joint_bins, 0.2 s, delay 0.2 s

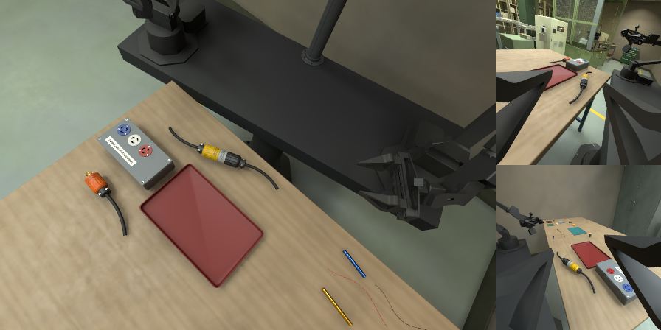R joints 3 -67 155 85 52 80, 223 -300 1136, 57 82 -4, 80 -54 26, 66. L joints 3 -24 158 105 70 41, 284 274 1038, 37 -93 -6, -93 -37 -5, 66. Camera 588 101 1519, -37 -11 -92, -51 86 10

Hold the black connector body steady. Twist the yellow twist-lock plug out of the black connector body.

141 138 128 130 117 120 255 141 130 127 136 117 126 255
